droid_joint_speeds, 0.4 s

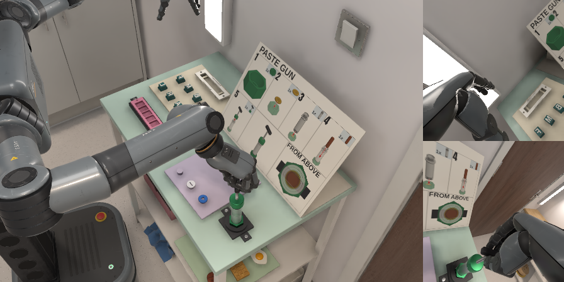R joints 121 103 -121 110 -109 65 -111, 537 -395 196, 4 -2 -100, 80 -60 4, 13, tips 16 28 124, 24 55 125, 6 60 124, -13 40 66. L joints 46 62 -21 123 57 -97 51, 570 219 268, 0 0 -100, -100 0 0, 96, tips 17 13 122, 29 -106 123, 6 -107 125, -18 -107 121. Torso joints 609. Base. Camera 287 -934 1038, 21 61 -76, 95 -32 0

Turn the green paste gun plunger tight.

[-0.20, -0.95, 0.04, -0.73, 0.49, 1.19, 1.93, 1.00, 0.008, 0.069, -0.026, -0.004, -0.025, -0.014, 0.000, -0.029, -0.014, 0.000, 0.000, -0.008, 0.00, 0.00, 0.00, 0.01, 0.00, 0.00, 0.00, 0.00, 0.000, 0.000, 0.000, 0.000, 0.000, 0.000, 0.000, 0.000, 0.000, 0.000, 0.000, 0.000, 0.001, 0.000, 0.000, 0.000]
